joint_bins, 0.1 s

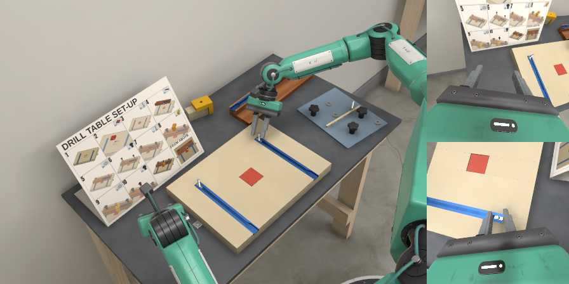R joints 73 62 -86 93 -66 61 -68, 598 -305 887, 3 58 -82, 100 -5 1, 24. L joints 49 36 -34 98 -116 71 -9, 719 184 1019, 53 -52 -67, -71 -70 -2, 70. Torso joints 632. Base. Camera 251 758 2013, 31 -62 -72, -93 -37 -7

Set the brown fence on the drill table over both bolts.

130 135 128 135 121 116 154 149 128 128 128 128 128 128 128 162 128 128 128 128
